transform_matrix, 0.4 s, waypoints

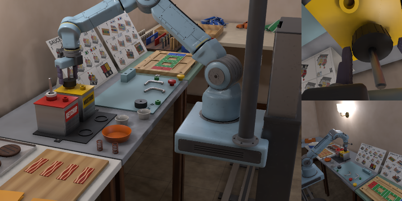R 651 79 159, 0 -1 -100, 31 95 -1, 63. Base. Camera -178 1432 688, 32 -87 -38, -94 -34 -1
matrix: -0.949 0.314 0.004 0.651 0.314 0.949 -0.012 0.079 -0.008 -0.010 -1.000 0.159; gripper: 0.063
base: 0.000 0.000 0.000

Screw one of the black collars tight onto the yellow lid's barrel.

matrix: -0.974 0.227 0.006 0.654 0.227 0.974 -0.011 0.079 -0.009 -0.009 -1.000 0.158
